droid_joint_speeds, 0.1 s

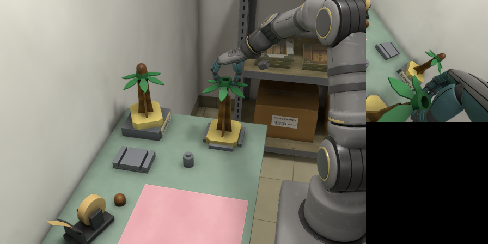R joints 73 25 10 97 50 44 -101, 363 -393 968, 12 -12 -99, 99 1 12, 32, tips 13 15 105, 18 60 105, 3 60 105. Torso joints 530. Base. Camera 205 640 1586, 22 -78 -59, -97 -25 -3

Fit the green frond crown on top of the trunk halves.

[0.02, 0.04, 0.03, 0.06, 0.06, -0.08, -0.10, 0.79, 0.000, 0.000, 0.000, 0.000, 0.000, 0.000, 0.000, 0.000, 0.000, 0.000, 0.000, 0.000, 0.00]
